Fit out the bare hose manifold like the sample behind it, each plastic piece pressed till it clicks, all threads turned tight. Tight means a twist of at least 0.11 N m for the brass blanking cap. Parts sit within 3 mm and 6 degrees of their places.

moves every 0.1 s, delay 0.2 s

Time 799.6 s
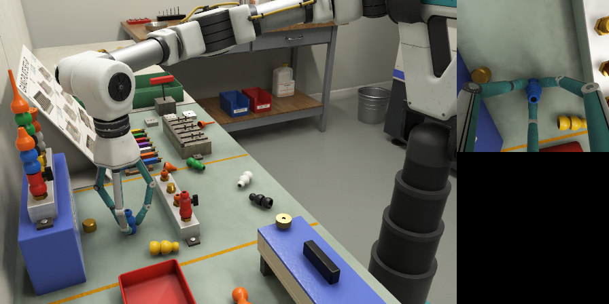C528 R450623405500600500592500461017t500486700i514508700m487508700e492545483

Rt500526489i468482484m532482484
R502497500t500524490
R503489500
R506478499
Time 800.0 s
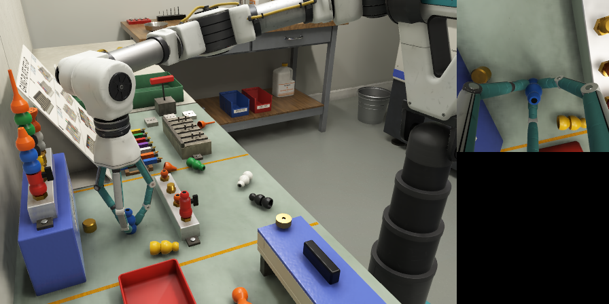C528 R450623405500600500592500461013t500489697i512507698m488507698e492545483

R516465499
R527456499
R539453500
R545452500
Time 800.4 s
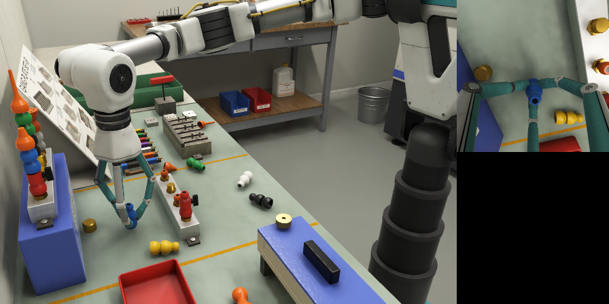C528 R452617404500600500592500461013t500489697i512507698m489507698e491542486

R549454500
R551458500e498485512
R548465500
R543474500
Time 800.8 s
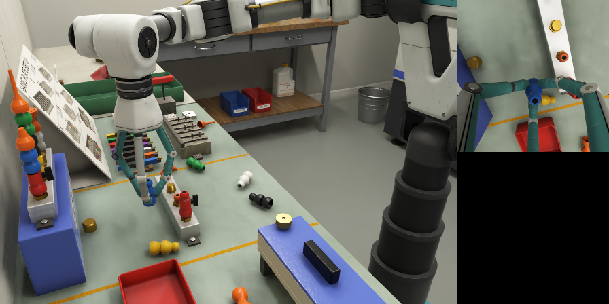C528 R465603404499600500592500461013t500489697i512507698m489507698e491537490

R532487500
R521498500
hold
hold
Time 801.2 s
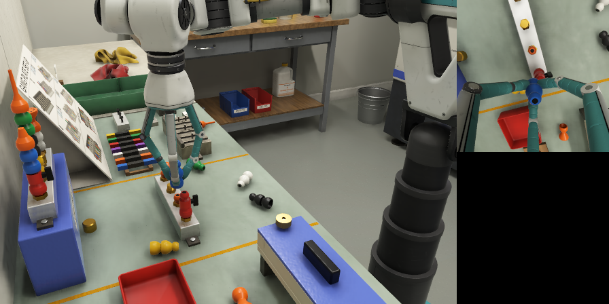C528 R477595404499600500592500461013t500489697i512507698m489507698e490535491

hold
hold
hold
R500506500499500498500
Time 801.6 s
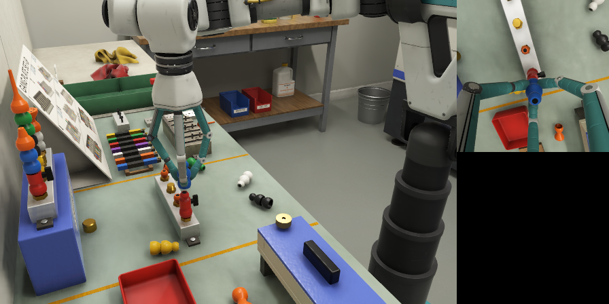C528 R479596404500600500592500461013t500489697i512507698m489507698e491535491

R499513501499500497500
R499516501
R499515501t500522492i470481485m531481484
R501513500
R501512499
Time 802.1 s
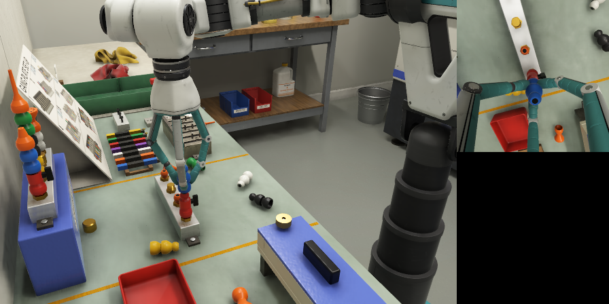C528 R479600404503600499592497461013t500489697i512507698m489507698e491538492

R502512500
R501512500
R501513500
R501515500
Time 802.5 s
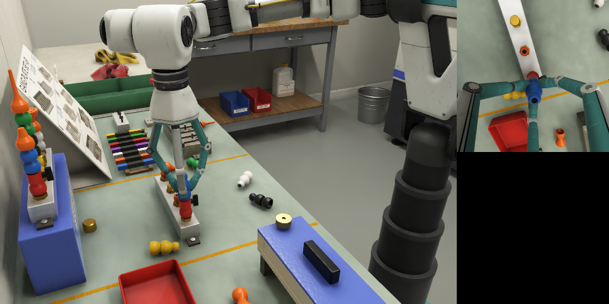C528 R479603404503600499592497461013t500488698i512506698m489507698e491539492

Rt500523490i469483485m530482485
hold
hold
hold
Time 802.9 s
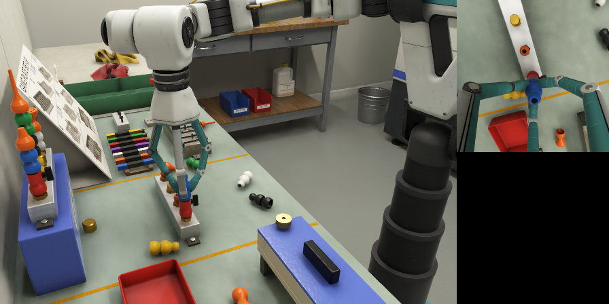C528 R479603404503600498592497461013t500488697i512506697m489507698e491539492

R501507500
R501502500
R501498500
R501495501
